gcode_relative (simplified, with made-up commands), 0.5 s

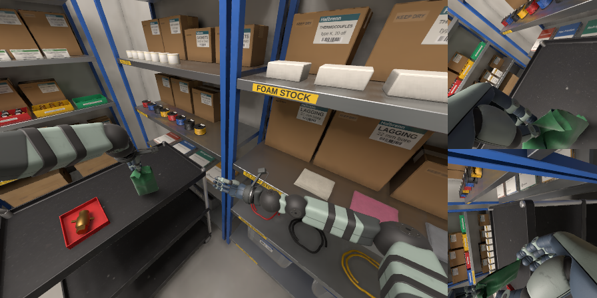R 537 -2 1029, 24 91 34, 59 14 -79, 48, tips 12 9 105, 18 70 105, 3 70 105, -10 70 102. L 598 311 1051, 5 3 -100, -86 -50 -6, 0, tips 13 -30 105, 18 -41 105, 2 -39 106, -10 -38 102. Head -3 36. Camera 143 -4 1455, 81 -4 -58, -5 -100 0

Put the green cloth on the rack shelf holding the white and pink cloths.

T1 G91 G1 X-3.4 Y-16.1 Z-12.8 A-8.8 B-15.9 C0.7 S48.3
T2 G91 G1 X-4.7 Y-34.5 Z81.3 A2.1 B-3.7 C-9.8 S0.0
